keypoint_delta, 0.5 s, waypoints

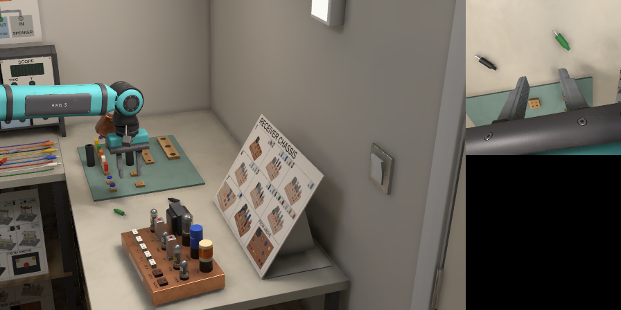R -294 829 1662, 0 100 -1, -93 0 -36, 41. Base. Camera 948, 0 42 91, 100 0 0

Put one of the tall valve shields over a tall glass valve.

R387493684500501501499501503 B500500500
